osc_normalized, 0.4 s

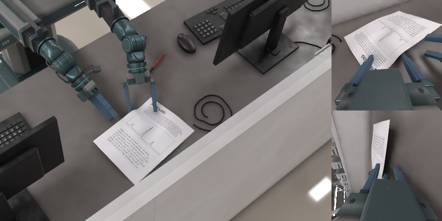R 681 -88 41, 83 19 -53, -51 -13 -85, 40. L 721 20 17, 69 -37 -63, -44 -90 4, 80. Camera 1523 -609 1630, -39 36 -84, 63 78 4

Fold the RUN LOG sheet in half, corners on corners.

[0.112, -0.301, -0.010, -0.001, 0.015, 0.047, 0.00, 0.000, 0.000, 0.000, 0.000, 0.000, 0.000, -1.00]
